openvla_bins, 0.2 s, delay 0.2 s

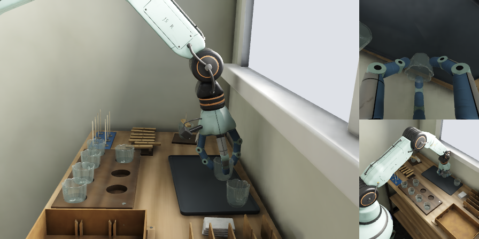R 108 111 925, 20 94 28, -6 -27 96, 42, tips 0 -28 147, 26 16 147, -25 14 147. Base. Camera 390, 4 -96 -26

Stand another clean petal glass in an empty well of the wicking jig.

111 100 120 128 128 128 48 128 129 128 127 128 128 128 128 127 128 128 128
